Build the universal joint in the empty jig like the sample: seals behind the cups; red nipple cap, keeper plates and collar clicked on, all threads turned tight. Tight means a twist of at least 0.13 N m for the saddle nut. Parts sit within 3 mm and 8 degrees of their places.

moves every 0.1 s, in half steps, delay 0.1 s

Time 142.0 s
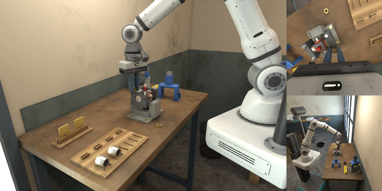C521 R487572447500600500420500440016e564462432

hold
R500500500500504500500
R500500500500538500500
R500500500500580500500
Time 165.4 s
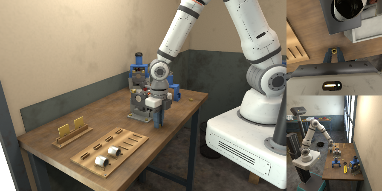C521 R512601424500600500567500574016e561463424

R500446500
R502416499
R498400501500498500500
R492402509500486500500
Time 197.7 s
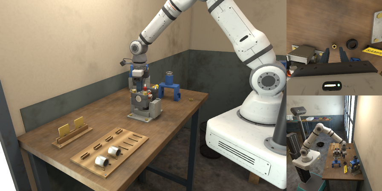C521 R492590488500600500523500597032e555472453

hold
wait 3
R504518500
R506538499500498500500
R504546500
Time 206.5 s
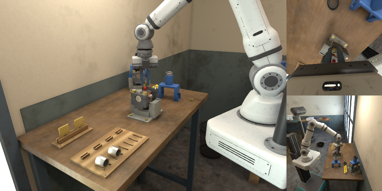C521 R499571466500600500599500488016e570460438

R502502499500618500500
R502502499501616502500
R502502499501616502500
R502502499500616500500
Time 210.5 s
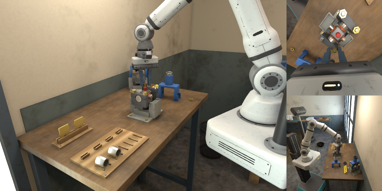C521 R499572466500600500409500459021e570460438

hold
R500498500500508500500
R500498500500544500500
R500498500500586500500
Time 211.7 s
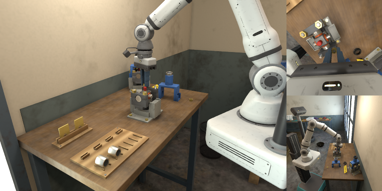C521 R499572466500600500452500588016e570460438

R500498500500608500500
R500498500500608500500
R500498500500610500500
R500498500500610500500
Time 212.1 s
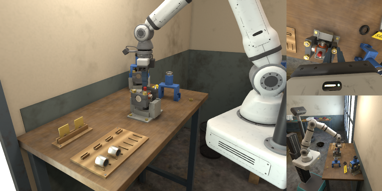C521 R499572466500600500530500595016e570460439

R500498500500608500500
R500498500502608499500
R500500500502608499500
R500500500501608502500
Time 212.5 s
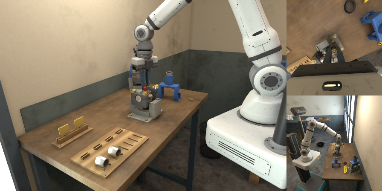C521 R499572466500600500594500534016e570460439

R500500500501608502500
R500500500500608500500
R500500500500608500500
R500500500500608500500
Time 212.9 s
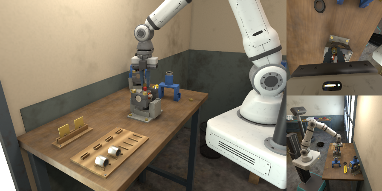C521 R499572466500600500594500465016e570460439

R500500500500608500500
R500500500502610499500
R500500500502610499500
R500500500500600500500
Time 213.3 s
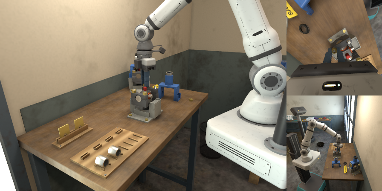C521 R499572466500600500539500408016e570460439

R500498500500562500500
R500498500500524500500
hold
hold
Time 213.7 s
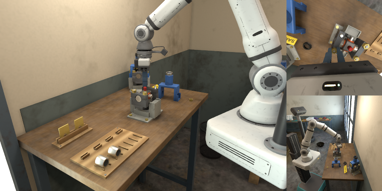C521 R499572466500600499491500400016e570460439

R500498500500498500510
R500498500500498500508
hold
hold
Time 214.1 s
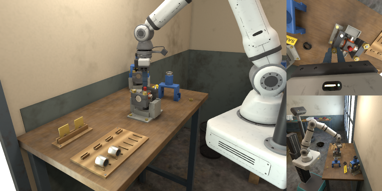C521 R499572466500600500492500400024e570460439

R502500499500492500500
R502500499500452500500
R500500500500408500500
R500500500500388500500
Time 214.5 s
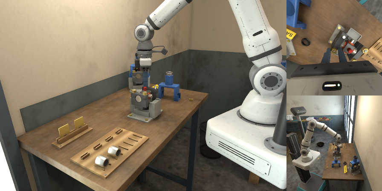C521 R499572466500600500516500401024e570460438

R500500500500384500500
R500500500500384500500
R500500500500384500500
R500500500500384500500
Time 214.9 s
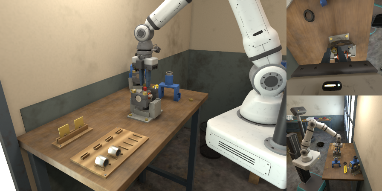C521 R499572466500600500591500458024e570460438

R500500500500384500500
R500500500500382500500
R500500500499382498500
R500498500499384498500
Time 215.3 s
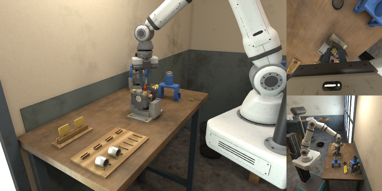C521 R499572466500600500590500543024e570460438

R500498500500384500500
R502500499500384500500
R502500499500384500500
R500500500500382500500
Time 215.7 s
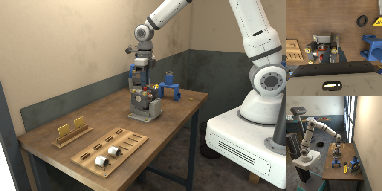C521 R499572466500600500526500597024e570460438

R500500500500382500500
R500500500500384500500
R500500500500384500500
R500498500500384500500
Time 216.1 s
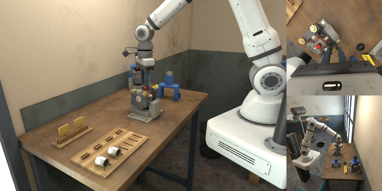C521 R499572466500600500443500582024e570460438

R500498500500384500500
R500500500500384500500
R500500500500382500500
R500500500500382500500
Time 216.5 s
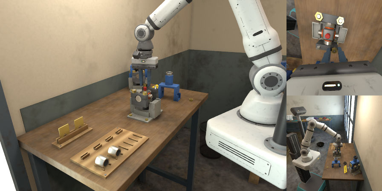C521 R499572466500600500402500520024e570460438

R500500500500392500476
R500500500500432500500
hold
R500500500500496500500
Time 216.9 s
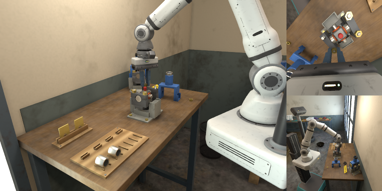C521 R499572466500600500409500458016e570460439

R500500500500508500500
R500500500500544500500
R500500500500584500500
R500500500500604500500
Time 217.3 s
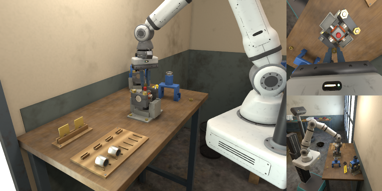C521 R499572466500600500401500488016e570460439

R500500500502608499500
R500500500502608499500
R500500500500608500500
R500500500500608500500
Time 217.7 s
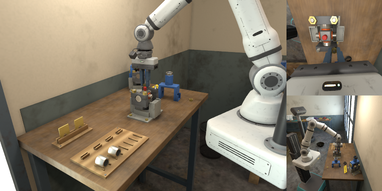C521 R499572466500600500423500564016e570460439

R500500500500608500500
R500500500500608500500
R500500500500608500500
R500500500501608502500
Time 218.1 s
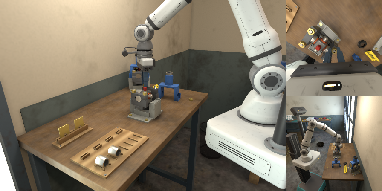C521 R499572466500600500483500599016e570460439

R500500500501608502500
R500500500500608500500
R500500500500608500500
R500500500500608500500
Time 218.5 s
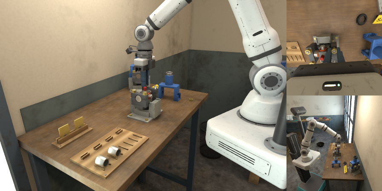C521 R499572466500600500567500574016e570460439

R500500500500608500500
R500500500500606500500
R500500500500606500500
R500500500500608500500
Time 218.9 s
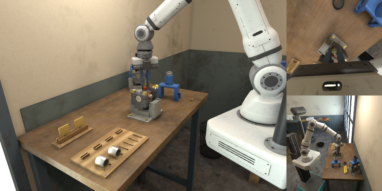C521 R499572466500600500600500504016e570460439

R500500500500608500500
R500500500500608500500
R500500500500608500500
R500500500500608500500
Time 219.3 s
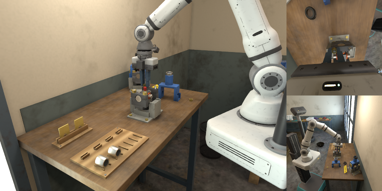C521 R499572466500600500572500430016e570460439

R500500500500608500500
R500500500502608499500
R500500500502600499500
R500500500500562500500
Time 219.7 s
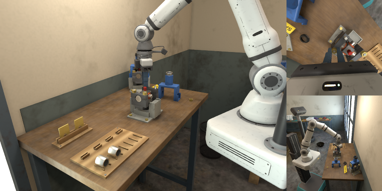C521 R499572466500600500501500400016e570460439

R500500500500524500500
hold
hold
hold
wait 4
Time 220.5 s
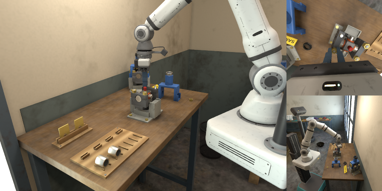C521 R499572466500600500491500400016e570460439

R500502500500500500510
R500502500500500500508
hold
hold
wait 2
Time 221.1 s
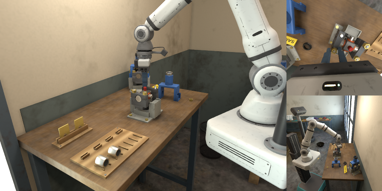C521 R499573466500600500491500400024e569460439

R500498500500474500500
R500498500500426500500
R500500500500394500500
R500500500500386500500
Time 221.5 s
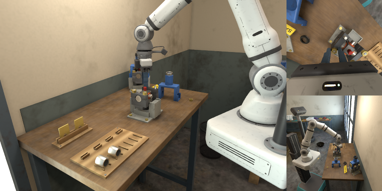C521 R499573466500600500526500403024e569460439

R500500500500384500500
R502500499500382500500
R502500499500382500500
R500498500500384500500
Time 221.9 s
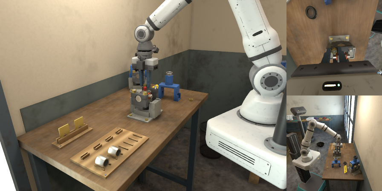C521 R499573466500600500591500458024e570460438

R498498501499384498500
R500500500499384498500
R500500500500384500500
R500500500500384500500
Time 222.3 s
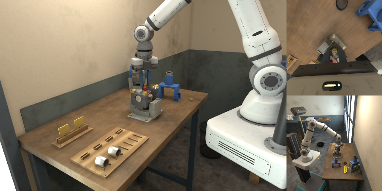C521 R499573466500600500591500542024e569460439

R500500500500382500500
R500500500500382500500
R502500499500384500500
R502498499499384498500
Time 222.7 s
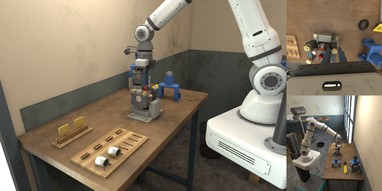C521 R499573466500600500515500599024e570460438

R500498500499384498500
R498500501500384500500
R500500500500384500500
R502500499500382500500
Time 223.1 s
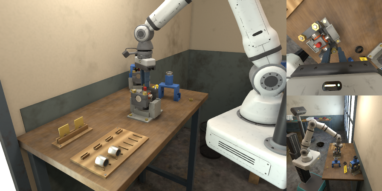C521 R499573466500600500443500582024e570460439

R500500500500382500500
R500500500500384500500
R500500500500384500500
R500500500500384500500
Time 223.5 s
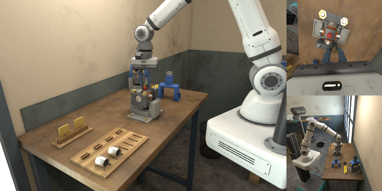C521 R499573466500600500400500498024e570460439

R500500500500410500476
R500500500500456500500
R500500500500488500500
hold
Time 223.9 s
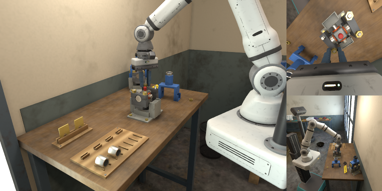C521 R499573466500600500409500458017e570460439

hold
hold
R500498500500526500500
R500500500500572500500
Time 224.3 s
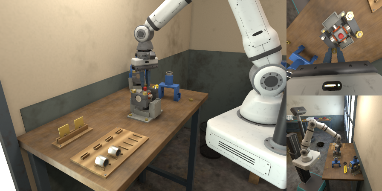C521 R499573466500600500408500460016e569460439

R500500500500604500500
R500500500500616500500
R500500500500618500500
R500500500501616502500
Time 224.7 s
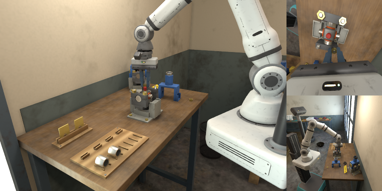C521 R499573466500600500411500545016e569460439

R500500500501616502500
R500500500500616500500
R500500500500616500500
R500500500500616500500
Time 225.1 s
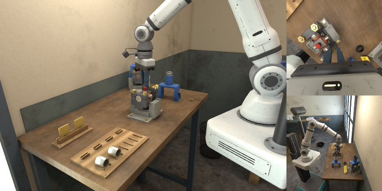C521 R499573466500600500466500594016e569460439

R500500500500618500500
R500500500500618500500
R500500500500616500500
R500500500500616500500
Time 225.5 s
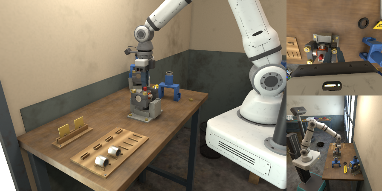C521 R499573466500600500550500587016e569460439

R500500500500618500500
R500500500500618500500
R500498500502616499500
R500498500502616499500
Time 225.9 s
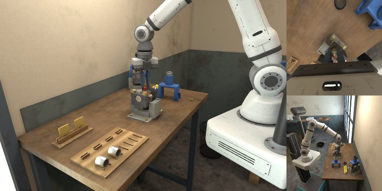C521 R499573466500600500599500517016e569460439

R500500500500616500500
R500500500500616500500
R500498500501618502500
R500498500501618502500
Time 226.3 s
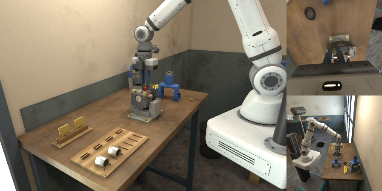C521 R499573466500600500569500428016e569460439

R500500500500616500500
R500500500500616500500
R500498500500590500510
R500498500500544500508
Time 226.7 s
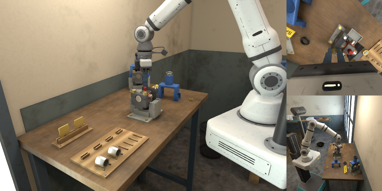C521 R499573466500600500502500400016e569460439

hold
R500500500502502499500
R500500500502480499500
R502500499500442500500
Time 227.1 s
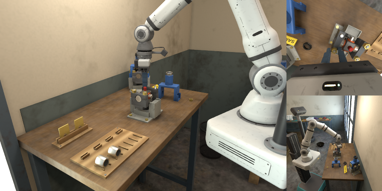C521 R499573466500600500492500400024e569460439

R502500499500414500500
R500500500500406500500
R500500500500408500500
R500500500499408498500
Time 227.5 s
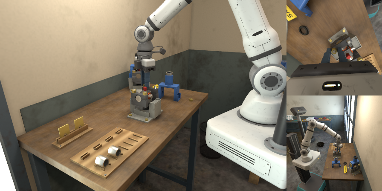C521 R499573466500600500552500414024e570460438

R500500500499428498476
R500500500500464500500
hold
hold
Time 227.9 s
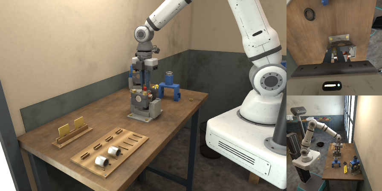C521 R499573466500600500582500443017e569460439

hold
hold
R500498500500524500500
R500498500500564500500
R500498500500578500500
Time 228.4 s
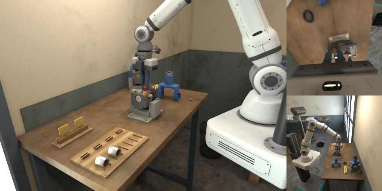C521 R499573466500600500568500426016e569460439

R500498500500560500500
R500498500500544500500
R500498500500538500500
R500498500500538500500
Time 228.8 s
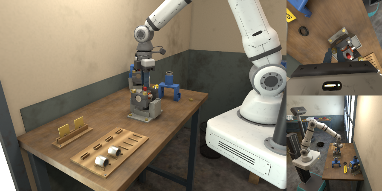C521 R499573466500600500539500408016e569460439

R500498500500538500500
R500498500501532502500
hold
hold
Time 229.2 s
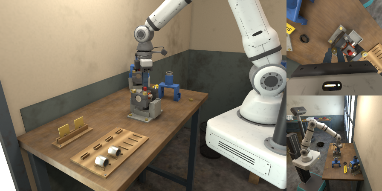C521 R499573466500600500517500401016e569460439

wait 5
R503498501500502500510
hold
hold
hold
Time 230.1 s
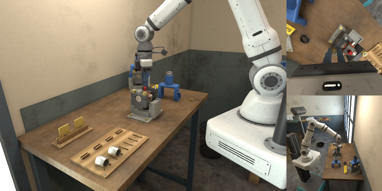C521 R499573466500600500517500401020e570460439

hold
hold
R500498500
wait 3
R500474500
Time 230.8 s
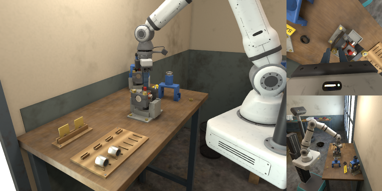C521 R499573466500600500516500401026e570460439

R505450501500496500505
R532460512500468500500
R559488526499436498500
R579514538499412498500
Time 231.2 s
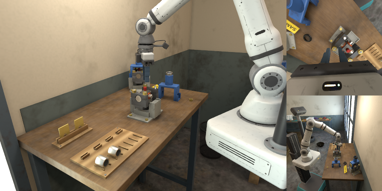C521 R503566468500600500532500405031e577457437

R590528541500402500500
R595534540500396500500
R595534540500394500500
R593534541502396499500
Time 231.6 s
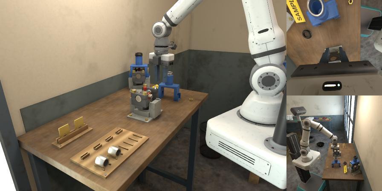C521 R520571475500600500582500443031e584455438

R595534540502396499500
R595534540501394497500
R593536541501394497500
R590536541500398500500
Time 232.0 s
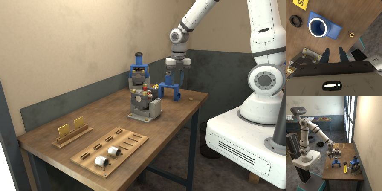C521 R541578484500600500599500517031e590454440

R583536536500406500500
R555540524501438497500
R526542513501472497500
R507528505502490499500
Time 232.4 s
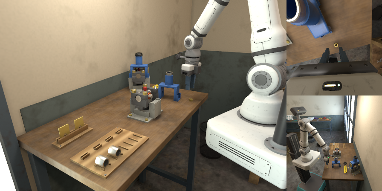C521 R557586491500600499569501572031e593454446

hold
hold
hold
hold
